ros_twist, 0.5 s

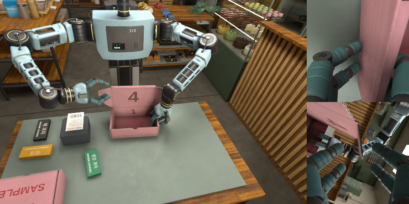R 417 -135 257, -31 93 -17, -41 3 91, 40, tips 19 -28 131, 19 28 131, -19 28 131, -19 -28 131. L 455 117 34, -2 -22 -98, -8 -97 22, 5, tips 18 21 130, 19 -1 128, -19 -2 129, -19 20 130. Base. Camera 1072 -104 776, -71 21 -67, 22 97 7

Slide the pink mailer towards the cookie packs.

right_twist: {linear: {x: -0.001, y: 0.002, z: 0.000}, angular: {x: 0.00, y: 0.00, z: 0.00}}
right_gripper: {position: 0.040}
right_thumb: {thumb_x: 0.000, thumb_y: 0.000, thumb_z: 0.000}
right_index: {index_x: 0.000, index_y: 0.000, index_z: 0.000}
right_middle: {middle_x: 0.000, middle_y: 0.000, middle_z: 0.000}
right_ring: {ring_x: 0.000, ring_y: 0.000, ring_z: 0.000}
left_twist: {linear: {x: 0.000, y: 0.002, z: 0.000}, angular: {x: 0.00, y: 0.00, z: 0.00}}
left_gripper: {position: 0.000}
left_thumb: {thumb_x: 0.000, thumb_y: 0.000, thumb_z: 0.000}
left_index: {index_x: 0.000, index_y: 0.000, index_z: 0.000}
left_middle: {middle_x: 0.000, middle_y: 0.000, middle_z: 0.000}
left_ring: {ring_x: 0.000, ring_y: 0.000, ring_z: 0.000}
cmd_vel: {linear: {x: 0.000, y: 0.004}, angular: {z: 0.001}}
